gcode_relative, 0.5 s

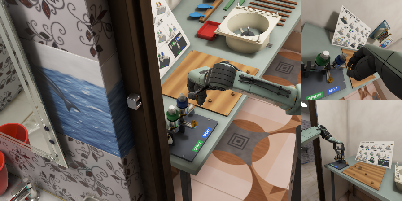R 180 432 143, 12 7 -99, 87 47 14, 10, tips 19 41 149, 31 70 150, 9 70 150, -13 49 75. Camera -1084 283 1347, 71 18 -68, 15 -98 -10

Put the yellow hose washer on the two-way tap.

G91 G1 X-48.8 Y11.1 Z-22.6 A1.2 B-2.2 C-4.5 S0.0
